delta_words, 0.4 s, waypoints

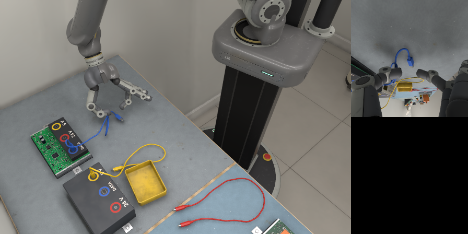R -200 807 688, 29 86 -41, 88 -7 47, 32, tips 0 -29 158, 30 125 157, 0 26 160, -30 119 162. Camera 1701, 1 77 63, 100 -1 0

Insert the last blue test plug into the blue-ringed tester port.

R right 4 down 17 away 2 tipnear 1 ccw 7 tipleft 1 close 1t500500500i500500500m500500500r500505494
